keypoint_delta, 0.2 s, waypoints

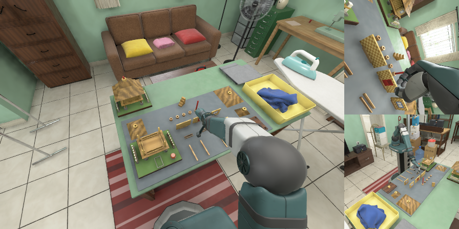R 192 689 465, 37 89 28, -46 -8 88, 9, tips 16 37 122, 21 60 124, 5 63 124. Base. Head 72 54. Camera 803, 0 81 58, 100 0 0

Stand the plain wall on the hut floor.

R451494506483513476473511500t499491503i501505502m500502501 E498500
